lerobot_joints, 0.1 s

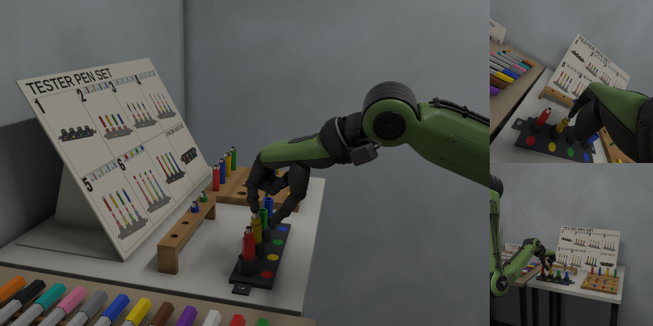R joints -16 12 127 -59 15, 434 -211 939, 27 -3 -96, 96 -10 27, 10, tips 15 29 124, 15 65 126, 7 44 72, -10 40 65. Torso joints 812. Camera 269 366 1208, 31 -90 -31, -94 -34 3
{"j1.pos": -16.2, "j2.pos": 12.4, "j3.pos": 127.2, "j4.pos": -59.0, "j5.pos": 15.0, "grip.pos": 11, "thumb_x.pos": 15.0, "thumb_y.pos": 29.4, "thumb_z.pos": 124.4, "index_x.pos": 14.9, "index_y.pos": 65.2, "index_z.pos": 125.5, "middle_x.pos": 6.7, "middle_y.pos": 44.1, "middle_z.pos": 72.2, "ring_x.pos": -9.8, "ring_y.pos": 39.9, "ring_z.pos": 65.2, "t1.pos": 811.9}

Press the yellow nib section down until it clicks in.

{"j1.pos": -16.3, "j2.pos": 12.1, "j3.pos": 125.5, "j4.pos": -57.9, "j5.pos": 14.5, "grip.pos": 10, "thumb_x.pos": 14.5, "thumb_y.pos": 29.1, "thumb_z.pos": 124.5, "index_x.pos": 14.7, "index_y.pos": 64.1, "index_z.pos": 125.3, "middle_x.pos": 5.7, "middle_y.pos": 44.1, "middle_z.pos": 73.3, "ring_x.pos": -9.8, "ring_y.pos": 39.7, "ring_z.pos": 65.2, "t1.pos": 811.7}
